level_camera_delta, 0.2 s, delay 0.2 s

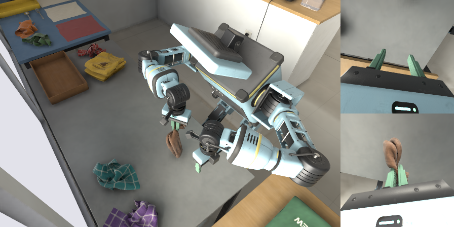R 23 789 590, -2 100 1, -92 -2 39, 7. L 138 809 425, 1 100 0, 79 0 61, 60. Base. Camera 954, 0 76 65, 100 0 0

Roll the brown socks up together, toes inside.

R459453514501506500499 L500500500 B500500500
